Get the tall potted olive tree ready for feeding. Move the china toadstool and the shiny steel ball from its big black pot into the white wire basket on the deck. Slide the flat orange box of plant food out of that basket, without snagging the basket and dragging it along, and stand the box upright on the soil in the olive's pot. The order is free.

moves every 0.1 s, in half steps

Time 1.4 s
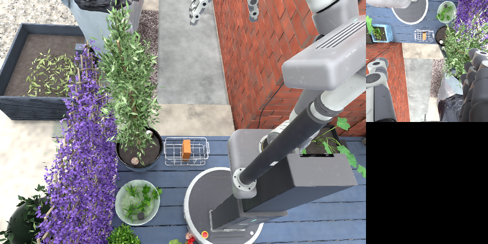C560 R545608402500600500400500497152t500408676i530590678m500590678r470590678e609593350

hold
R500502500
R500506500e500506500
R500512500e500514500
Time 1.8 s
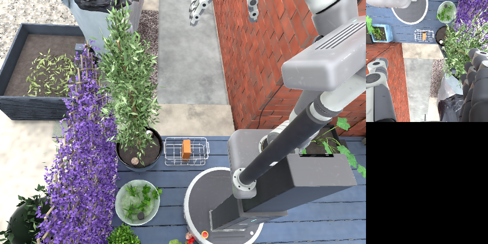C560 R544609402500600500400500497152t500408676i530590678m500590678r470590678e609594350

R500520500e500522500
R500526500e500528500
R502532501e500532500
R502538501e500536500
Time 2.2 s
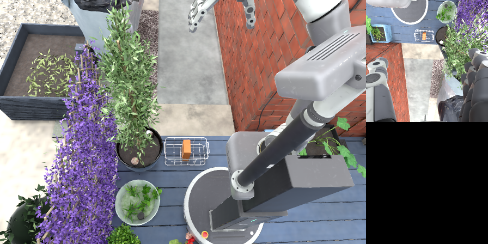C560 R545615402500600500400500497152t500408676i530590678m500590678r470590678e609599350

R500542500e502540499
R501548498e504540495
R500550500e504540493
R500542500e501540498
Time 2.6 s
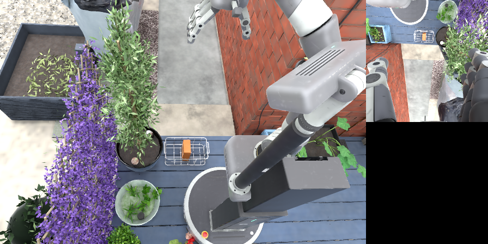C560 R544626402500600500400500497152t500408676i530590678m500590678r470590678e610608350

R500540500e502540501
R500540500e502540501
R502540501e500540500
R501540498e500540500
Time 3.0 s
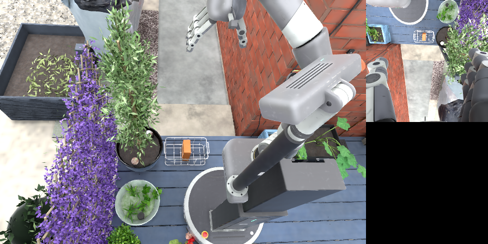C560 R545635402500600500400500497152t500408676i530590678m500590678r470590678e610617350

R500540500e501540498
R502538501e500540500
R500540500e500540500
R500540500e500540500
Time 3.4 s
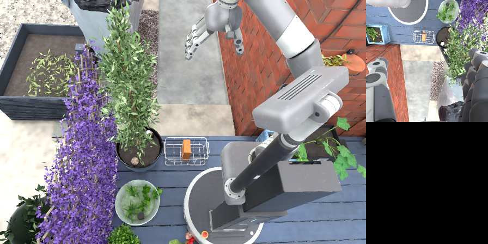C560 R545644402500600500400500497152t500408676i530590678m500590678r470590678e610626349

R500538500e499540502
R502536501e499540502
R500540500e501540498
R500542500e501540498
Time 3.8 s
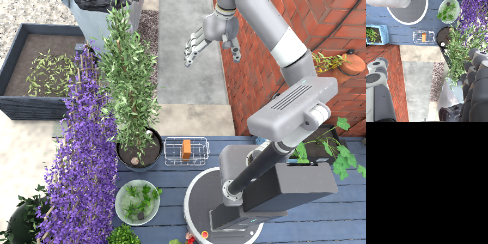C560 R544653402500600500400500497152t500408676i530590678m500590678r470590678e610635349

R501538498e500540500
R500538500e499540502
R500538500e499540502
R500542500e501540498
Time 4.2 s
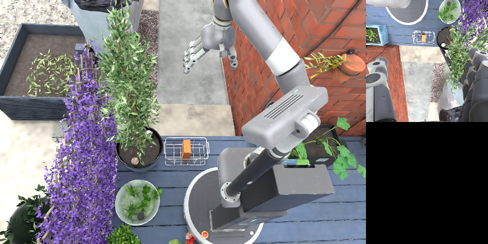C560 R544662402500600500400500498152t500408676i530590678m500590678r470590678e610644350

R500542500e501540498
R500538500e500540500
R502536501e499540502
R502540501e500540500
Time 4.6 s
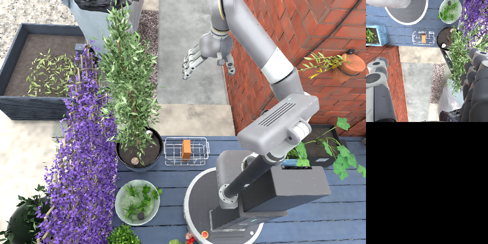C560 R545670402500600500400500498152t500408676i530590678m500590678r470590678e610653350

R500540500e500540500
R500536500e499540502
R500538500e500540500
R500542500e501540498
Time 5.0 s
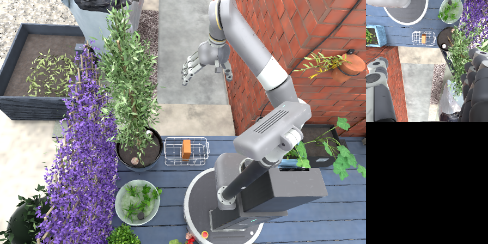C560 R545679402500600500400500497152t500408676i530590678m500590678r470590678e610662350

R501542498e501540498
R500540500e500540500
R500538500e499540502
R500538500e499540502
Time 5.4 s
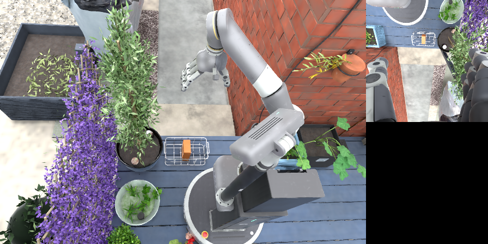C560 R544688402500600500400500498152t500408676i530590678m500590678r470590678e610671350

R502540501e500540500
R500542500e501540498
R500538500e500540500
R500538500e499540502
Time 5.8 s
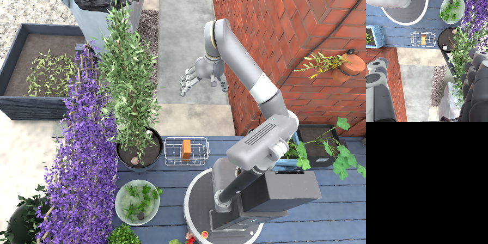C560 R544697402500600500400500497152t500408676i530590678m500590678r470590678e610680350

R502540501e500540500
R500538500e499540502
R501532498e496540505
R500526500e494538507
